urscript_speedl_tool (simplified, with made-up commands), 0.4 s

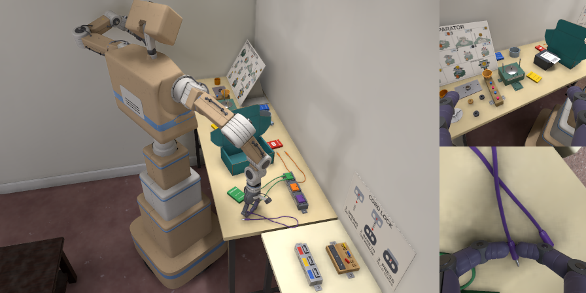R 103 1161 959, -7 99 -8, -63 -10 -77, 6, tips 0 -12 129, 0 11 131. L -370 764 1869, 85 46 -26, -26 -8 -96, 126, tips 0 75 146, 0 -74 147. Base. Camera 1159, -2 63 78, 100 3 0

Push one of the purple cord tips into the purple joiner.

right: speedl(in_tool([-0.001, 0.000, -0.013, 0.00, 0.00, 0.00]), a=5)
right: rq_move(255)
right: set_thumb([0.000, 0.005, -0.002])
right: set_index([0.000, -0.008, -0.006])
left: speedl(in_tool([0.001, 0.001, 0.000, 0.00, 0.00, 0.00]), a=5)
left: rq_move(0)
left: set_thumb([0.000, 0.000, 0.000])
left: set_index([0.000, 0.000, 0.000])
set_base([0.000, 0.000, 0.000])
